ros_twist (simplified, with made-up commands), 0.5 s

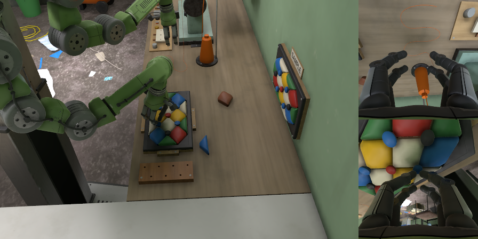R 335 137 845, -21 11 -97, -45 -89 0, 5, tips 18 -11 147, 18 10 147, -18 11 147, -18 -11 147. L 328 586 929, 6 8 -99, -17 98 7, 46, tips 18 31 146, 18 -31 147, -18 -31 146, -18 31 146. Base. Camera 643 -774 1704, -17 72 -68, 98 17 -6

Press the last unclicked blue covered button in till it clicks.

right_twist: {linear: {x: 0.000, y: -0.001, z: -0.023}, angular: {x: 0.00, y: 0.00, z: 0.00}}
right_gripper: {position: 0.003}
right_thumb: {thumb_x: 0.000, thumb_y: 0.002, thumb_z: 0.000}
right_index: {index_x: 0.000, index_y: 0.001, index_z: 0.001}
right_middle: {middle_x: 0.000, middle_y: -0.002, middle_z: 0.000}
right_ring: {ring_x: 0.000, ring_y: 0.001, ring_z: 0.000}
left_twist: {linear: {x: 0.000, y: 0.000, z: 0.000}, angular: {x: 0.00, y: 0.00, z: 0.00}}
left_gripper: {position: 0.046}
left_thumb: {thumb_x: 0.000, thumb_y: 0.000, thumb_z: 0.000}
left_index: {index_x: 0.000, index_y: 0.000, index_z: 0.000}
left_middle: {middle_x: 0.000, middle_y: 0.000, middle_z: 0.000}
left_ring: {ring_x: 0.000, ring_y: 0.000, ring_z: 0.000}
cmd_vel: {linear: {x: 0.000, y: 0.000}, angular: {z: 0.000}}
